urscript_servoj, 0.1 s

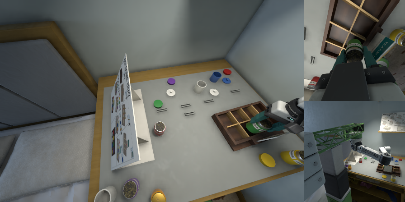R joints 114 82 -104 135 75 -86 71, 555 -317 118, -1 0 -100, -75 -66 0, 53. Torso joints 435. Base. Head -12 58. Camera 509 181 542, 52 -11 -85, -21 -98 0
servoj([1.9857, 1.4385, -1.8188, 2.3545, 1.3043, -1.4960, 1.2441])
rq_move(112)
set_torso([0.435])
set_base([0.000, 0.000, 0.0000])
set_head([-0.2079, 1.0118])

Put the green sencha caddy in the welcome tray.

servoj([1.9829, 1.4026, -1.8695, 2.3300, 1.2441, -1.4795, 1.2364])
rq_move(146)
set_base([0.000, 0.000, 0.0001])
